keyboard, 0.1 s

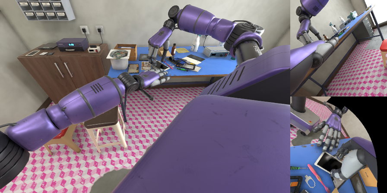R 116 386 867, -1 100 7, -77 4 -63, 73, tips 27 32 218, 42 131 219, 11 131 220, -17 70 116, -37 69 104. L 80 522 627, 23 92 32, -49 39 -78, 51, tips 97 -182 130, 46 -250 171, 7 -268 179, -31 -254 171, -70 -215 149. Camera 1120, 1 68 74, 100 -1 0

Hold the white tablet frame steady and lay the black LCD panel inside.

R> d1 r10 w2 x1 L> a1 r1 s1 x2
